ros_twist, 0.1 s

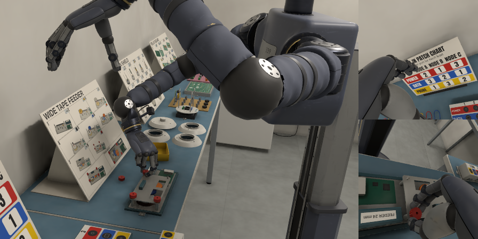R 411 -172 51, 1 1 -100, -64 77 0, 13, tips 15 32 124, 24 60 125, 6 61 125, -10 42 56, -22 42 51. L 560 253 503, 0 0 -100, -100 0 0, 96, tips 15 12 123, 21 -106 124, 4 -106 125, -13 -107 122, -28 -104 102. Base. Camera 475 1068 699, -12 -93 -35, -99 10 7

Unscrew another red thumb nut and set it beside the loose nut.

right_twist: {linear: {x: 0.002, y: 0.001, z: 0.005}, angular: {x: -0.04, y: 0.01, z: 2.09}}
right_gripper: {position: 0.000}
right_thumb: {thumb_x: 0.009, thumb_y: 0.011, thumb_z: 0.000}
right_index: {index_x: 0.000, index_y: 0.000, index_z: 0.000}
right_middle: {middle_x: 0.000, middle_y: 0.000, middle_z: 0.000}
right_ring: {ring_x: 0.000, ring_y: 0.000, ring_z: 0.000}
right_little: {little_x: 0.000, little_y: 0.000, little_z: 0.000}
left_twist: {linear: {x: 0.000, y: 0.000, z: 0.000}, angular: {x: 0.00, y: 0.00, z: 0.00}}
left_gripper: {position: 0.096}
left_thumb: {thumb_x: 0.000, thumb_y: 0.000, thumb_z: 0.000}
left_index: {index_x: 0.000, index_y: 0.000, index_z: 0.000}
left_middle: {middle_x: 0.000, middle_y: 0.000, middle_z: 0.000}
left_ring: {ring_x: 0.000, ring_y: 0.000, ring_z: 0.000}
left_little: {little_x: 0.000, little_y: 0.000, little_z: 0.000}
cmd_vel: {linear: {x: 0.000, y: 0.000}, angular: {z: 0.00}}
